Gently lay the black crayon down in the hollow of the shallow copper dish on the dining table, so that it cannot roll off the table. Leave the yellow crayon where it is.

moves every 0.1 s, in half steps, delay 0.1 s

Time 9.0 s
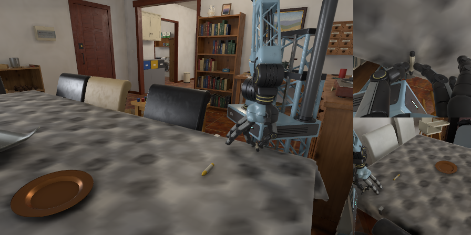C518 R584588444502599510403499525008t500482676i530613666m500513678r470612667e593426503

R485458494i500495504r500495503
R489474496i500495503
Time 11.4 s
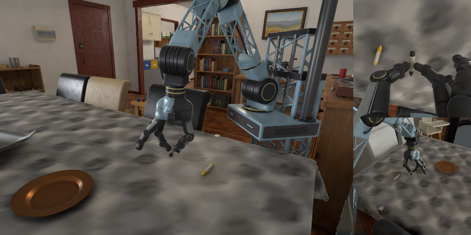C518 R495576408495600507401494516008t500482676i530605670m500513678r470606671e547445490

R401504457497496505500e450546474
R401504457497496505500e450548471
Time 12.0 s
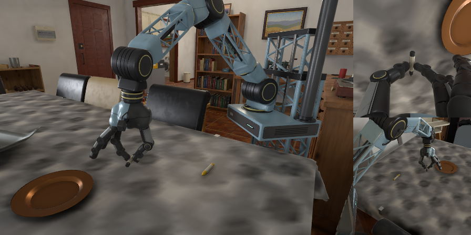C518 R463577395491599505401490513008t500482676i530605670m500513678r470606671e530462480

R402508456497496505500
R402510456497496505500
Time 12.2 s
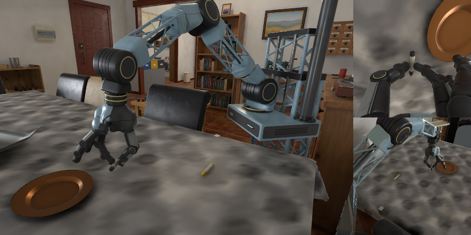C518 R452578390490599504401489511008t500482676i530605670m500513678r470606671e525469476

R403512458497496505500e457584460
R410512460
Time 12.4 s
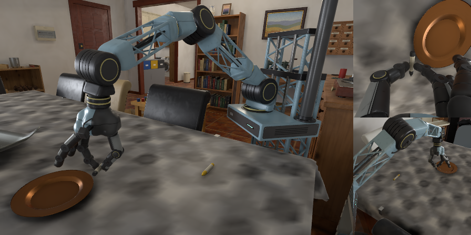C518 R442579386489599503401489510008t500482676i530605670m500513678r470606671e520477472

R417512465498498504500e475584448
R428512466498498504500e486582442
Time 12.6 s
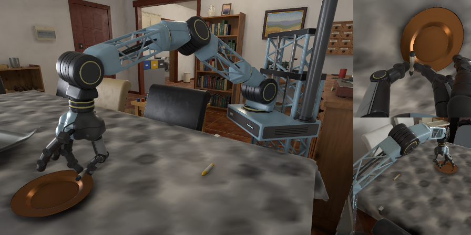C518 R430580381488599502401488509008t500482676i530605670m500513678r470606671e514492464

R436512469498496504500
R444514473
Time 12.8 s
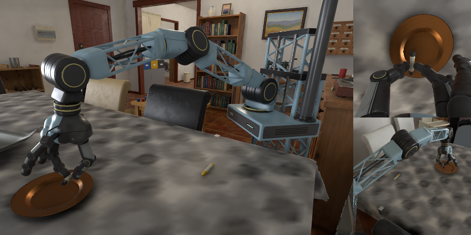C518 R425581379488599502401488509008t500482676i530605670m500513678r470606671e514497461

R454514476
R465512482
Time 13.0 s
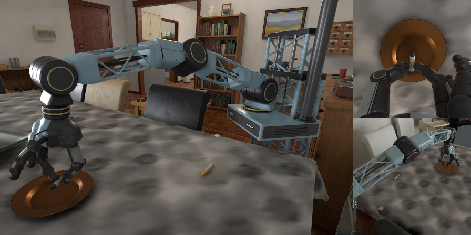C518 R419583376487599501401487508008t500482676i530605670m500513678r470606671e512507456

R481508490
hold
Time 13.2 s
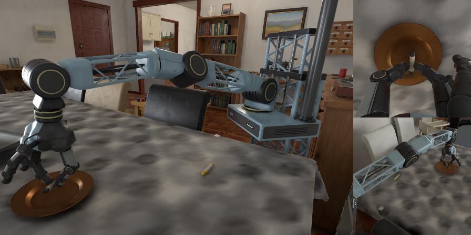C518 R415584375487599501401487508008t500482676i530605670m500513678r470606671e512520450

hold
hold
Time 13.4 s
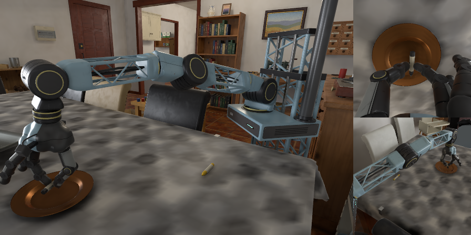C518 R415584375487599501401487508008t500482676i530605670m500513678r470606671e512521449

hold
R503502497t500504499i500502500m500496499r500501499
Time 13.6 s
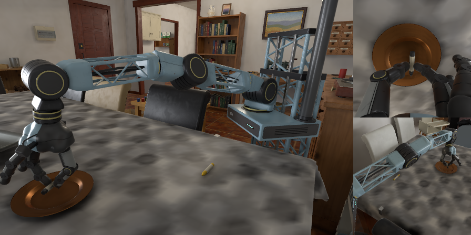C518 R415584375486599501401486507008t500482676i530605670m500513678r470606671e512520449

R506506498i500503498r500503498
R507510499t500503499i500504497m500497499r500505497
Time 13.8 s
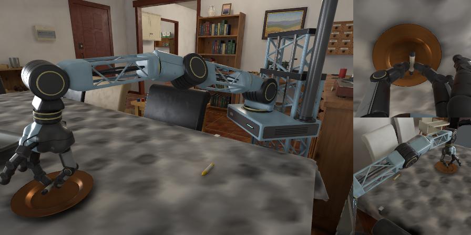C518 R416585374486599501401486508008t500483676i530607670m500513678r470606670e512520450

R507508502i500505497r500506496
R506508501i500506496r500506496
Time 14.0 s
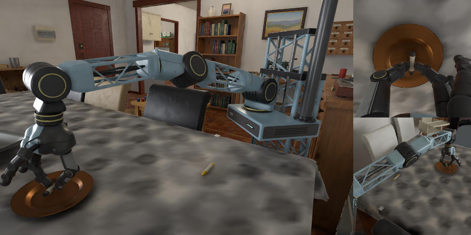C518 R416586374486599501401486508008t500483676i530609668m500514678r470609669e512518450

R503510500498500501500t500502499i500505497r500505497
R503512500m500497499r500504498
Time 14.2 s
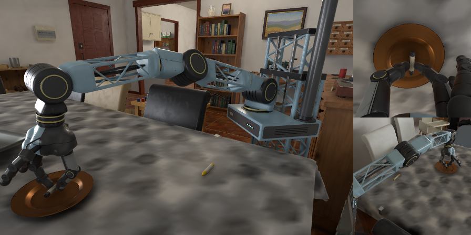C518 R417587374486599501401486507008t500483676i530613666m500514678r470613666e512517451

R501510502i500503498r500503498
R500510500
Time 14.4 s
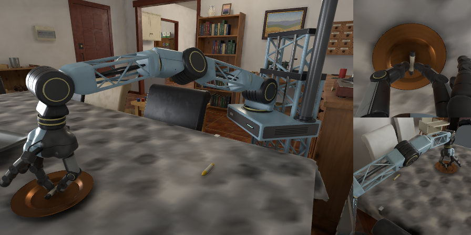C518 R417588374486599501401486508008t500482676i530615665m500514678r470616664e512515452

R498510501r500502498
R498508501
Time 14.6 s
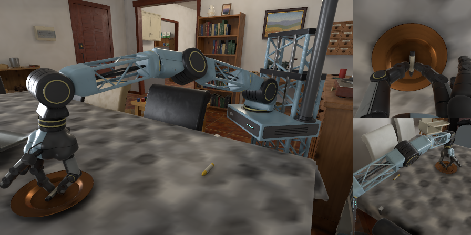C518 R417589374486599501401486508008t500482676i530616664m500514678r470616664e512515452

R500500500i500501499r500501499
hold
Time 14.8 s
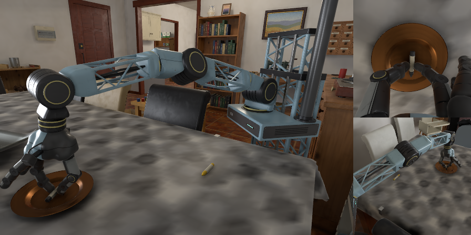C518 R417589374486599501401486508008t500483676i530616664m500514678r470618663e511516452

Ri500501499
hold
hold
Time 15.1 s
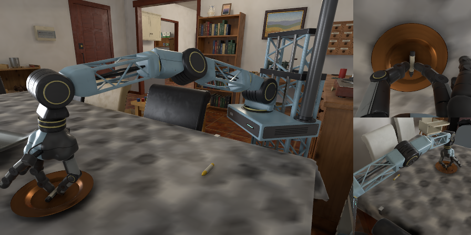C518 R417589374486599501401486508008t500483676i530617663m500514678r470617663e511516452

hold
Rt500501500m500497499
Rm500499500
Rt500499500m500501500
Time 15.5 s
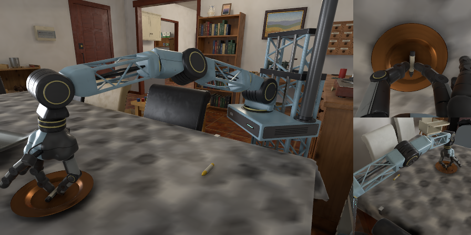C518 R417589374486599501401486508008t500483676i530617663m500514678r470617663e511516452

hold
Rt500499500m500501500
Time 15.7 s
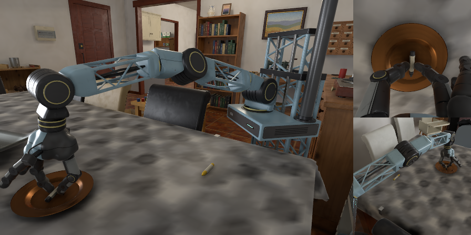C518 R417589374486599501401486508010t500482676i530617663m500515679r470617663e511516452

Rt500498500m500501500
Rt500496500m500503500
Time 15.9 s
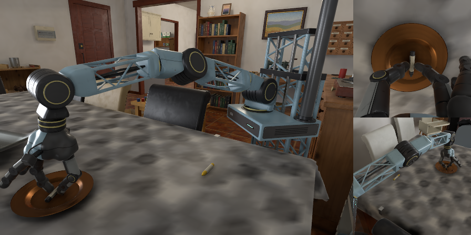C518 R417589374486599501401486508010t500482676i530617663m500516679r470617663e511516452

Rt500493500i500502498m500506499r500502498
Rt500492500i500505496m500505499r500505496
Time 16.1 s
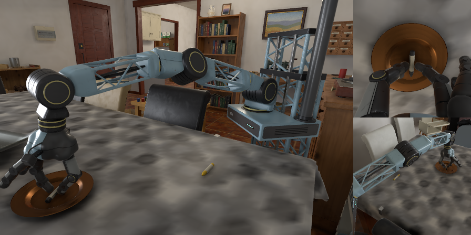C518 R417589374486599501401486508013t500481675i530617663m500517679r470617663e511516452

Rt500492501i500506495r500506496
R498498501t500493501i500505496r500505496
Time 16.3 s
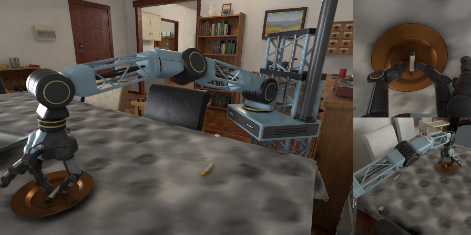C518 R417589374486599501401486508021t500477675i530620661m500521678r470620660e511516452

R500492500t500493500m500502500
R501482502t500495500i500502498m500501500r500501498
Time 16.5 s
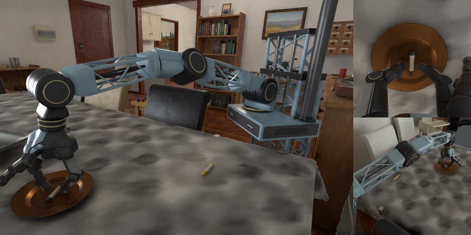C518 R417589374486599501401486508026t500472676i530623658m500522678r470622660e512516452

R501468502t500501500r500504496
R503458503t500501500m500504500r500503497
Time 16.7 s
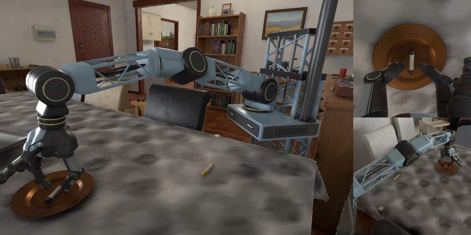C518 R417587374486599501401486508029t500470676i530624657m500522678r470620661e512515452

R507448505t500497500m500508500r500503497
R510438510t500493500m500510500
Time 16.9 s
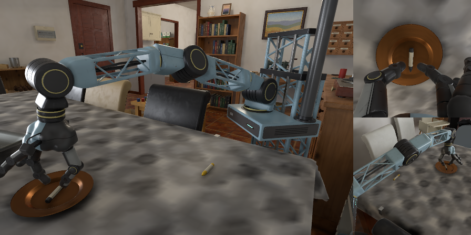C518 R418582374486599501401486508029t500472676i530624657m500524678r470620661e512513452

R518426516t500490500m500511500r500503497
R528424521t500489500m500512500r500503497
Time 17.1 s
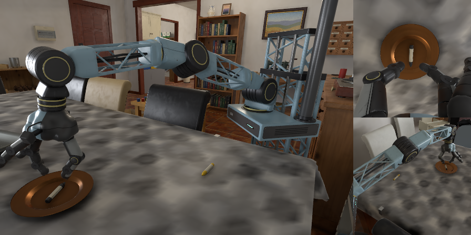C518 R419573376486599501401486508043t500466676i530624657m500532678r470619662e514505455

R538424531t500491500r500503497
R546434534r500503497
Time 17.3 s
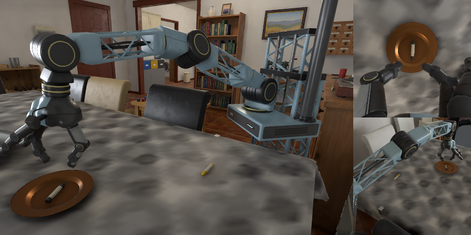C518 R422567378485599501401485508053t500461676i530624657m500537678r470618663e515500457

R543448534r500503497
R536464528r500504496
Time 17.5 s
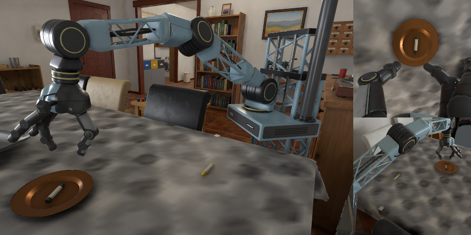C518 R427560382485599501401485508059t500458676i530624657m500540678r470616664e518489462

R521482516
Rr500506495
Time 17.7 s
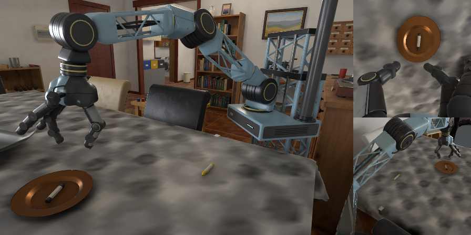C518 R431557385485599501401485508060t500458676i530624657m500540678r470615665e520481466

R500500500
hold
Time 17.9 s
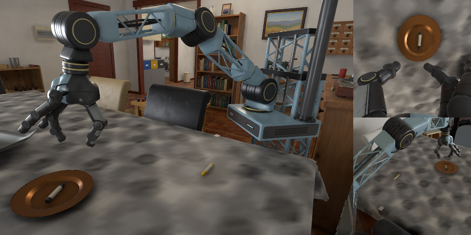C518 R431557385485599501401485508060t500458676i530624657m500541678r470616664e521480467

Rr500505496
Rr500505496
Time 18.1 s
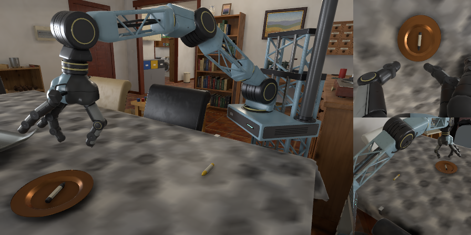C518 R431557385486599501401486508060t500458676i530624657m500541678r470618663e521480467

Rr500505496
Rr500504496
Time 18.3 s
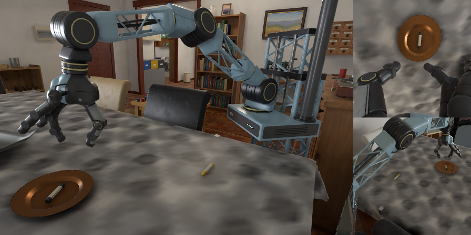C518 R431557385486599501401486508060t500458676i530624657m500541678r470621660e521480467

Rr500503497
hold
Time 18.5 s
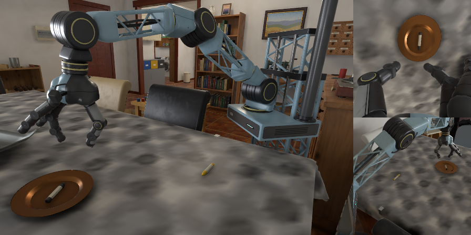C518 R431557385486599501401486508060t500458676i530624657m500541678r470623659e521480467

hold
hold
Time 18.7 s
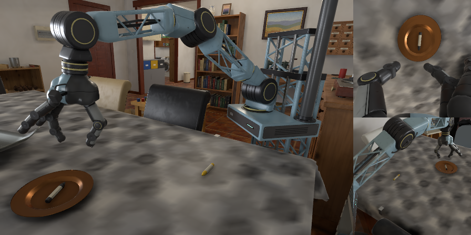C518 R431557385486599501401486508060t500458676i530624657m500541678r470624657e521480467

hold
hold
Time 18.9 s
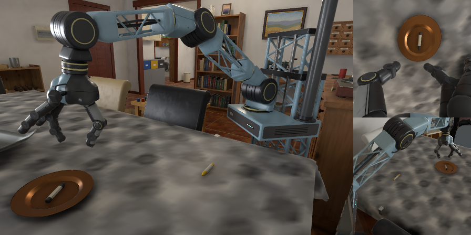C518 R431557385486599501401486508060t500458676i530624657m500541678r470624657e521480467

hold
hold
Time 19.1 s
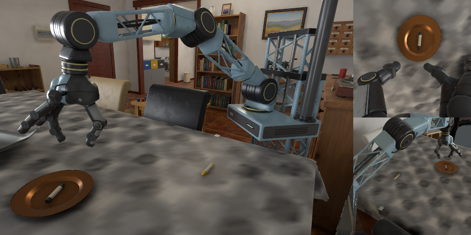C518 R431557385486599501401486508060t500458676i530624657m500541678r470624657e521480467

hold
hold
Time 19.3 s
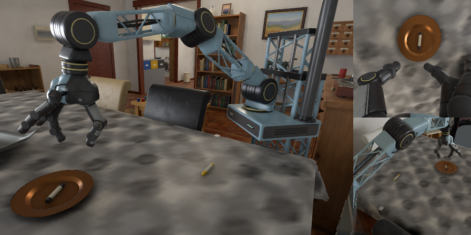C518 R431557385486599501401486508060t500458676i530624657m500541678r470624657e521480467

done
